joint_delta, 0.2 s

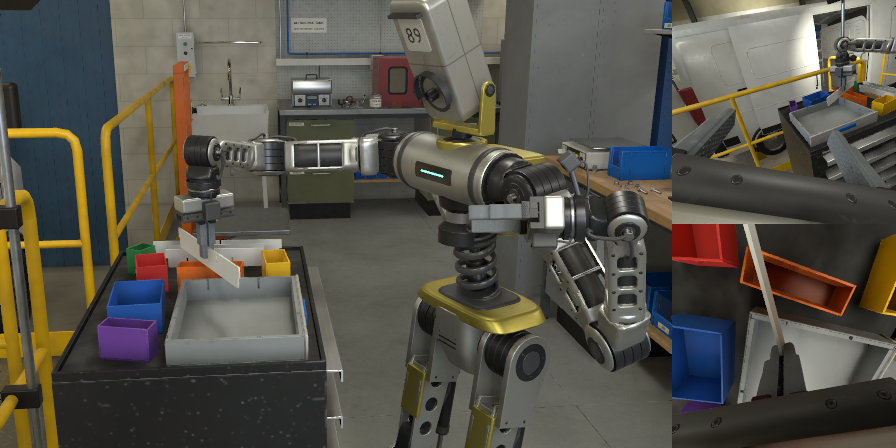R joints 86 37 -74 80 -96 103 130, 520 -213 115, 0 -1 -100, -100 -3 0, 3. L joints -7 37 69 128 118 -85 131, 301 361 286, 75 -66 -7, -63 -66 -41, 110. Torso joints 480. Base. Camera 1042 1211 586, -48 -83 -27, -86 50 0

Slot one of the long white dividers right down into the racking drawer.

R508398495407485491623497 L500500500499501499499500 B500500500
